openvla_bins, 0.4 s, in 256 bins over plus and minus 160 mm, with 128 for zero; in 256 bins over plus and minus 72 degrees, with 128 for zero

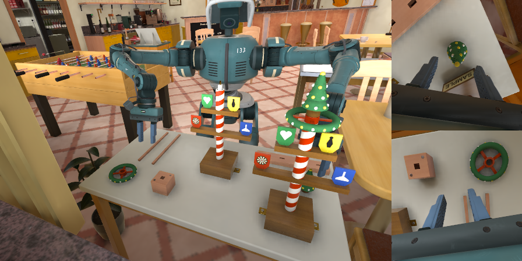R -182 33 791, -4 98 22, -95 -10 29, 40. L 364 110 665, 5 87 50, 34 45 -82, 65. Base. Camera 550, -5 -87 -49

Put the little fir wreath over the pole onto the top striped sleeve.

73 178 140 138 151 136 92 128 128 128 128 128 128 151 128 128 128
